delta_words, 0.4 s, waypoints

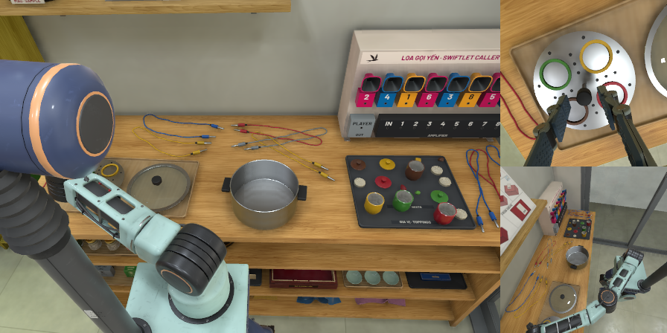R -603 903 868, 1 100 4, 98 0 -18, 47. Base. Camera 1006, -2 73 68, 100 3 0

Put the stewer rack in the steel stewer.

R down 8 tipaway 0
